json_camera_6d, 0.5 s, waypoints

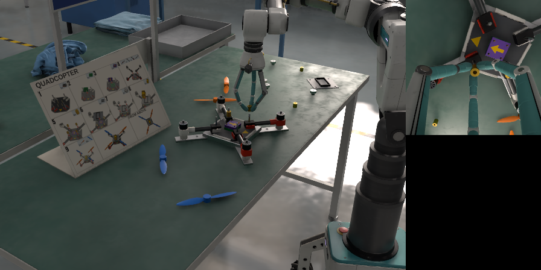R 160 -93 1637, 0 87 49, -71 -34 61, 11, tips 0 -9 199, 11 7 199, -12 7 199. Base. Camera 817, 0 -87 -49
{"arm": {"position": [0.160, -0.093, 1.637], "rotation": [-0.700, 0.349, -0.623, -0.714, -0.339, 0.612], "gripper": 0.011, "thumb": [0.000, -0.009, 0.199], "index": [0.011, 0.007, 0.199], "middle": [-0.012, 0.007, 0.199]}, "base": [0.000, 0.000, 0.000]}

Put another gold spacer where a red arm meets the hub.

{"arm": {"position": [0.160, -0.079, 1.644], "rotation": [-0.694, 0.352, -0.628, -0.720, -0.334, 0.608], "gripper": 0.000, "thumb": [0.000, -0.003, 0.197], "index": [0.002, 0.002, 0.196], "middle": [-0.003, 0.002, 0.195]}, "base": [0.000, 0.000, 0.000]}
